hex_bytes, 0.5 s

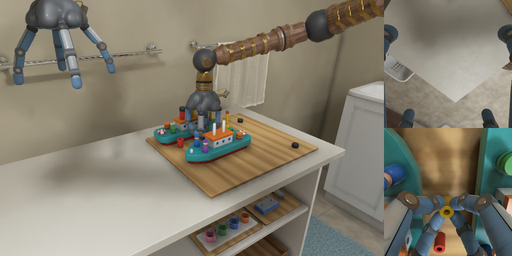R 43 452 934, 0 100 0, -18 0 -98, 18, tips 0 -20 179, 17 0 178, 0 17 179, -21 0 178. L -317 153 680, 0 100 0, 85 0 53, 195, tips 0 110 179, 110 0 179, 0 -110 179, -110 0 179. Camera 501, 0 42 91, 100 0 0

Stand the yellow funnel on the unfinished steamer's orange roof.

8208454E78028007E4FBE8007EF8068097F580C8048118177EF80080D800800800800800800000800800800800800800800800800800800800
